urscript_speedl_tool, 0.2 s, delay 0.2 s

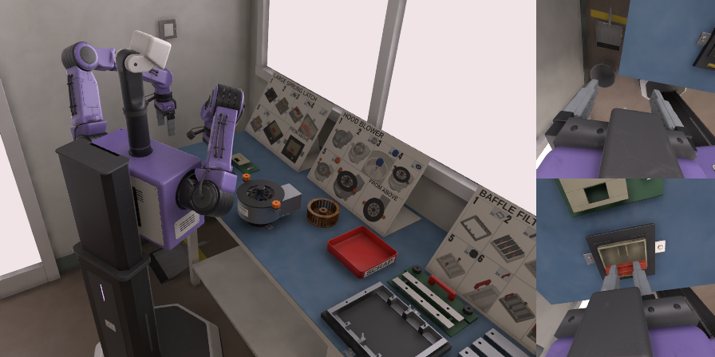R -177 927 1516, 0 100 0, 56 0 -83, 27. L -386 861 1662, 0 100 0, 56 0 -83, 94. Base. Camera 983, 2 55 83, 100 -4 0

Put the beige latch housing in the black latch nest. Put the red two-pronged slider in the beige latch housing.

speedl(in_tool([0.002, -0.001, 0.024, 0.00, 0.00, 0.00]), a=5) # right
rq_move(209) # right
speedl(in_tool([0.000, 0.000, 0.000, 0.00, 0.00, 0.00]), a=5) # left
rq_move(1) # left
set_base([0.000, 0.000, 0.00])
